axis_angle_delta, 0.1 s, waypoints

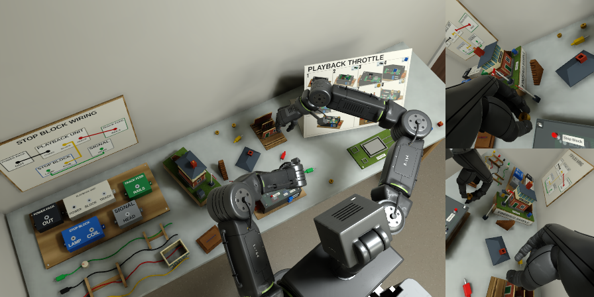R 500 -268 1040, -1 -1 -100, 50 86 -2, 8, tips 13 25 104, 13 54 105, 5 36 63, -8 34 56, -17 33 50. L 418 -85 965, 0 0 -100, -87 -50 0, 8, tips 12 -27 104, 20 -47 105, 5 -48 105, -9 -36 47, -18 -35 43. Base. Camera 67 393 2256, 37 -32 -87, -64 -77 2

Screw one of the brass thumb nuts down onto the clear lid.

right position: 0.0 0.1 0.0; rotation: -0.98 0.17 -0.06 0.1; gripper: 0.9; thumb: 0.0 0.0 0.0; index: 0.0 0.0 0.0; middle: 0.0 0.0 0.0; ring: 0.0 0.0 -0.1; little: 0.0 0.0 -0.1
left position: 0.0 -0.3 -2.2; rotation: 0.58 0.59 0.57 0.4; gripper: 0.0; thumb: 0.1 -1.1 -0.3; index: -0.1 0.6 -0.2; middle: 0.0 0.5 -0.2; ring: 0.0 0.0 0.0; little: 0.1 0.1 0.1
base: 0.0 0.0 0.0
